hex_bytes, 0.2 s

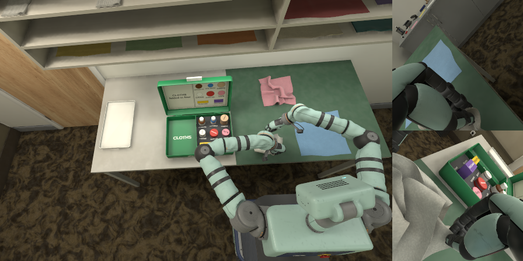R 344 1098 455, 0 100 0, -100 0 -5, 0, tips 13 38 102, 16 50 104, 5 46 104. L 350 1099 327, 0 100 0, -100 0 -4, 0, tips 12 -26 104, 18 -37 104, 3 -38 106. Base. Camera 1209, -7 92 39, 100 7 0

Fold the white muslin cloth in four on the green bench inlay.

7CB81A72080180481DFFF8008008008008008008008008007E0823719800800800FE4800800800800800800800800800800800800
